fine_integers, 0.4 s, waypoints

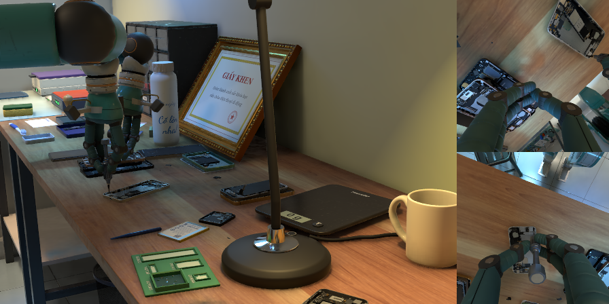R 488 -68 65, 0 -1 -100, -38 92 -1, 4, tips 0 -11 144, 12 10 146, -12 11 146. L 552 70 52, -28 -13 -95, -70 -65 30, 0, tips 0 5 145, 12 -3 147, -12 -5 146. Base. Camera 172 -1256 391, 43 87 -25, 90 -45 -2
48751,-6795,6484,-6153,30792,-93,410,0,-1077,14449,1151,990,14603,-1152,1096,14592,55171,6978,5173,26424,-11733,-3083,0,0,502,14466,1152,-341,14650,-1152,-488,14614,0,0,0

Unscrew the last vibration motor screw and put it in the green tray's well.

48958,-6774,6235,-16242,26915,-119,0,0,982,13377,1152,-602,13833,-1151,-527,13874,55205,6964,5200,26425,-11731,-3078,0,0,281,14423,1152,-133,14588,-1152,-383,14546,22,0,0
